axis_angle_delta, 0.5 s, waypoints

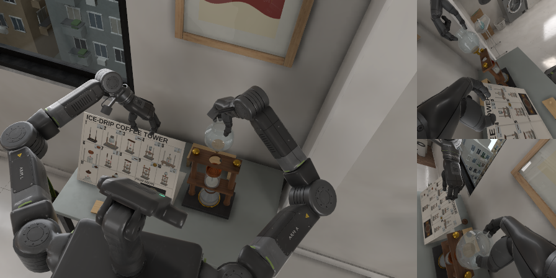R 515 -116 1204, 1 0 -100, 83 56 0, 50, tips 15 15 124, 24 80 126, 6 79 125, -10 42 56, -22 41 51. L 529 154 1083, 1 0 -100, -9 100 0, 38, tips 14 -20 125, 24 -73 125, 6 -73 126, -9 -40 65, -22 -39 59. Base. Camera -253 -151 2037, 64 6 -76, 20 -98 9

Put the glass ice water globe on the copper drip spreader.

right position: -0.7 -0.3 -5.0; rotation: 0.15 0.73 0.67 0.8; gripper: 3.5; thumb: 0.1 2.1 -0.3; index: -0.1 -1.1 -0.1; middle: 0.0 -1.0 -0.2; ring: 0.0 -0.1 0.1; little: 0.0 0.0 0.0
left position: 0.1 0.1 0.0; gripper: 3.8; thumb: 0.0 0.0 0.0; index: 0.0 0.0 0.0; middle: 0.0 0.0 0.0; ring: 0.0 0.0 0.0; little: 0.0 0.0 0.0
base: 0.0 0.0 0.0
